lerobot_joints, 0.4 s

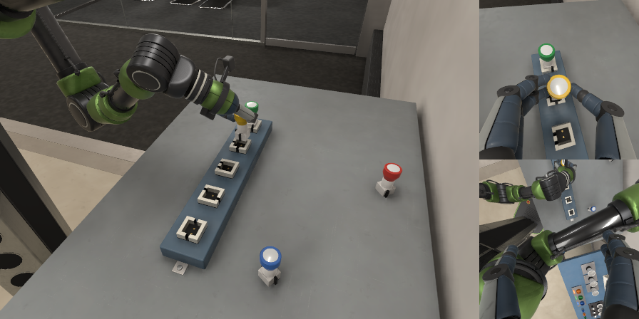R joints 27 95 126 -18 106 13, 218 -249 1426, 11 -1 -99, 61 -79 7, 126, tips 0 -75 146, 12 74 147, -12 74 147. L joints -58 20 109 -32 -82 154, 490 -142 987, 57 36 -73, 54 -84 0, 25, tips 0 22 144, 12 -21 147, -12 -20 146. Torso joints 559. Base. Camera 292 -695 1376, 24 71 -66, 94 -35 -3
{"right_j1.pos": 26.9, "right_j2.pos": 94.9, "right_j3.pos": 126.3, "right_j4.pos": -18.3, "right_j5.pos": 106.2, "right_j6.pos": 13.1, "right_grip.pos": 100, "right_thumb_x.pos": 0.0, "right_thumb_y.pos": -74.8, "right_thumb_z.pos": 145.6, "right_index_x.pos": 11.5, "right_index_y.pos": 73.6, "right_index_z.pos": 146.7, "right_middle_x.pos": -11.5, "right_middle_y.pos": 73.6, "right_middle_z.pos": 146.7, "left_j1.pos": -57.8, "left_j2.pos": 20.2, "left_j3.pos": 109.4, "left_j4.pos": -32.0, "left_j5.pos": -82.1, "left_j6.pos": 154.4, "left_grip.pos": 20, "left_thumb_x.pos": 0.0, "left_thumb_y.pos": 22.0, "left_thumb_z.pos": 144.0, "left_index_x.pos": 11.5, "left_index_y.pos": -20.5, "left_index_z.pos": 146.7, "left_middle_x.pos": -11.5, "left_middle_y.pos": -19.7, "left_middle_z.pos": 146.4, "t1.pos": 559.4, "forward.pos": 0.0, "left.pos": 0.0, "turn_left.pos": 0.0}

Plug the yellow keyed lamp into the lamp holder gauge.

{"right_j1.pos": 26.9, "right_j2.pos": 95.0, "right_j3.pos": 126.3, "right_j4.pos": -18.3, "right_j5.pos": 106.1, "right_j6.pos": 13.1, "right_grip.pos": 100, "right_thumb_x.pos": 0.0, "right_thumb_y.pos": -74.8, "right_thumb_z.pos": 145.6, "right_index_x.pos": 11.5, "right_index_y.pos": 73.6, "right_index_z.pos": 146.8, "right_middle_x.pos": -11.5, "right_middle_y.pos": 73.6, "right_middle_z.pos": 146.8, "left_j1.pos": -58.9, "left_j2.pos": 20.3, "left_j3.pos": 107.8, "left_j4.pos": -34.8, "left_j5.pos": -82.8, "left_j6.pos": 157.8, "left_grip.pos": 8, "left_thumb_x.pos": 0.0, "left_thumb_y.pos": -7.8, "left_thumb_z.pos": 129.2, "left_index_x.pos": 11.5, "left_index_y.pos": 6.6, "left_index_z.pos": 134.8, "left_middle_x.pos": -11.5, "left_middle_y.pos": 5.3, "left_middle_z.pos": 135.4, "t1.pos": 559.4, "forward.pos": 0.0, "left.pos": 0.0, "turn_left.pos": 0.0}
